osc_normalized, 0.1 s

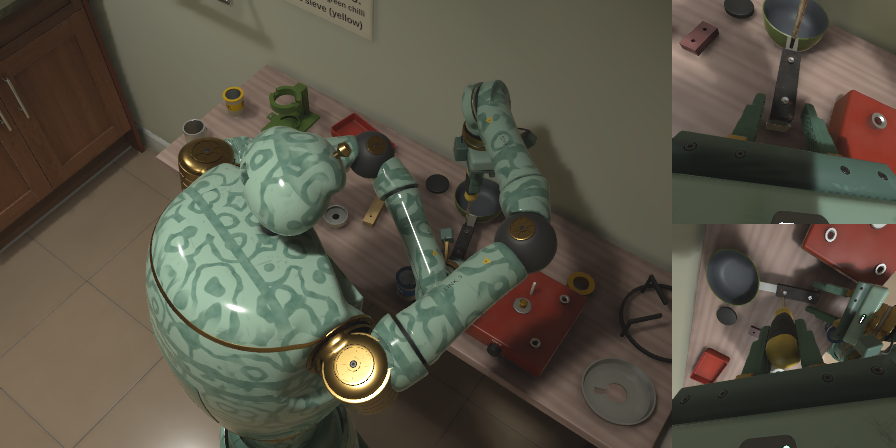R 514 9 232, 1 0 -100, -54 -84 -1, 28. L 459 -35 58, 67 43 -61, 54 -84 -1, 44. Base. Camera -176 -598 1308, 31 51 -81, 83 -56 -4

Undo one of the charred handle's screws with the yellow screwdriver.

[0.000, 0.000, 0.000, 0.000, 0.000, 0.000, 0.99, -0.001, 0.000, -0.004, 0.000, 0.000, 0.000, 0.19, 0.000, 0.000, 0.000]
